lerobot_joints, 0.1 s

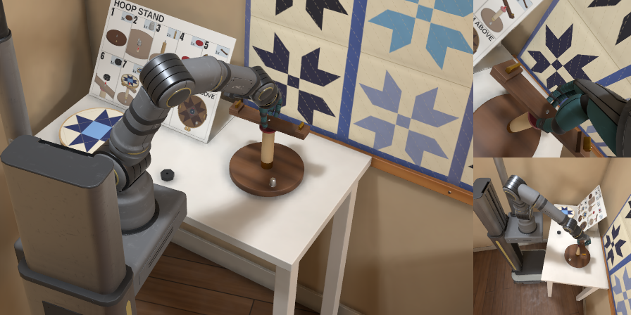R joints -81 -23 -112 119 -4 19 -29, 441 -208 181, 2 0 -100, 99 -10 2, 31, tips 14 16 105, 20 60 105, 6 60 105. Torso joints 542. Base. Camera -1040 -696 1425, 70 27 -66, 37 -93 1
{"j1.pos": -81.1, "j2.pos": -22.8, "j3.pos": -112.0, "j4.pos": 118.7, "j5.pos": -4.0, "j6.pos": 18.9, "j7.pos": -29.4, "grip.pos": 38, "thumb_x.pos": 14.1, "thumb_y.pos": 16.4, "thumb_z.pos": 104.6, "index_x.pos": 20.2, "index_y.pos": 59.7, "index_z.pos": 105.4, "middle_x.pos": 5.6, "middle_y.pos": 59.5, "middle_z.pos": 104.9, "t1.pos": 541.8, "forward.pos": 0.0, "left.pos": 0.0, "turn_left.pos": 0.0}

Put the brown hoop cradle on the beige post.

{"j1.pos": -82.4, "j2.pos": -23.5, "j3.pos": -113.4, "j4.pos": 119.3, "j5.pos": -4.7, "j6.pos": 17.6, "j7.pos": -29.2, "grip.pos": 19, "thumb_x.pos": 15.9, "thumb_y.pos": 37.8, "thumb_z.pos": 99.3, "index_x.pos": 18.8, "index_y.pos": 48.0, "index_z.pos": 102.5, "middle_x.pos": 5.1, "middle_y.pos": 49.3, "middle_z.pos": 101.3, "t1.pos": 541.8, "forward.pos": 0.0, "left.pos": 0.0, "turn_left.pos": 0.0}
